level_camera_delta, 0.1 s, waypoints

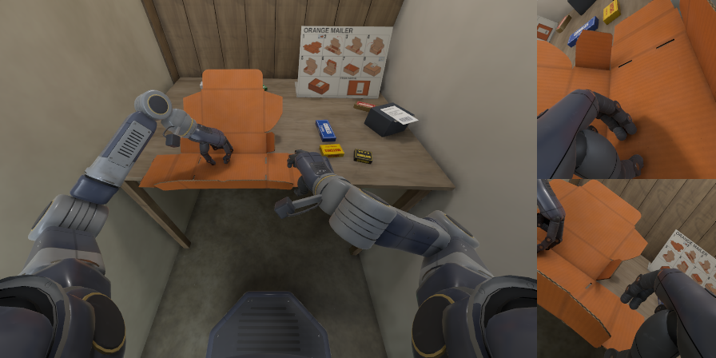R 72 364 313, -15 89 44, -13 -46 88, 58, tips 15 10 124, 23 83 125, 7 83 125, -10 40 66, -21 39 59. L -169 427 443, 0 100 0, -94 0 -34, 25, tips 16 -27 124, 24 -67 125, 6 -67 125, -9 -41 65, -21 -40 59. Base. Head 0 50. Camera 444, 0 76 64, 100 0 0

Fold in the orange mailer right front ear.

R477519514499500500509t500495500i500505500m500505500r500500500l501500499 L499510500500499500502t499500500i500499500m500499500r500500500l500500500 B500500500 E503498
